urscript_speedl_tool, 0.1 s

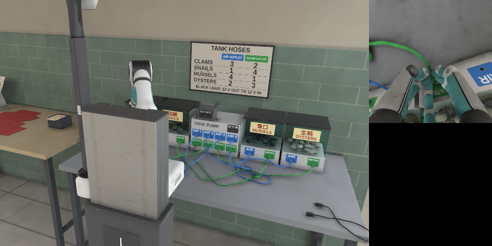R -229 703 1678, 13 93 34, 9 -35 93, 12, tips 0 -11 145, 13 -2 146, 13 11 147, -11 7 145, -6 -3 142. Base. Camera 751, 1 34 94, 100 -2 0

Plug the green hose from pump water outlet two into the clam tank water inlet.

speedl(in_tool([0.000, 0.000, 0.000, 0.00, 0.00, 0.00]), a=5)
rq_move(255)
set_thumb([0.000, 0.000, 0.000])
set_index([0.000, 0.000, 0.000])
set_middle([0.000, 0.000, 0.000])
set_ring([-0.006, -0.004, -0.010])
set_little([0.000, 0.000, 0.000])
set_base([0.000, 0.000, 0.00])
